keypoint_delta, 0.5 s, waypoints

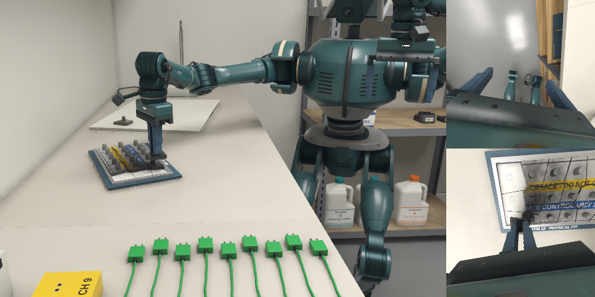R -171 321 971, -1 100 0, -59 -1 81, 11. L 384 165 873, 0 100 0, -94 0 35, 110. Base. Camera 391, 0 31 95, 100 0 0

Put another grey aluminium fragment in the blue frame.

R503520483495500510507500491 L500500500 B500500500
